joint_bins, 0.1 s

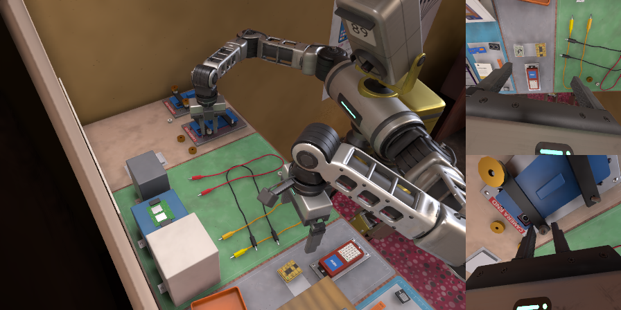R joints 86 51 -81 101 89 -96 146, 452 -237 46, 0 0 -100, -99 11 0, 30. L joints 126 60 -98 106 -66 108 -132, 380 279 217, 0 0 -100, 0 -100 0, 110. Torso joints 280. Base. Camera 607 608 794, -19 -67 -71, -96 28 -1

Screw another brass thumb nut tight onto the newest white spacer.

130 128 129 128 129 126 128 69 128 128 128 128 128 128 128 255 128 128 128 128
